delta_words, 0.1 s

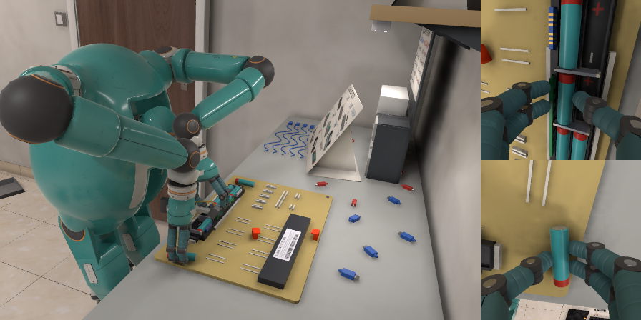R -102 525 698, 0 100 -4, -11 -4 -99, 13, tips 0 -16 145, 12 15 146, -12 14 147. L -40 511 875, 33 94 -10, -87 35 35, 23, tips 0 21 146, 12 -19 146, -12 -18 146. Base. Camera 550, 2 38 92, 100 -6 0

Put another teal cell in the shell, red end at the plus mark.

R right 0 close 12t500516493i500489496m500488496 L right 0 open 3t500500500i500498500m500497500 B500500500
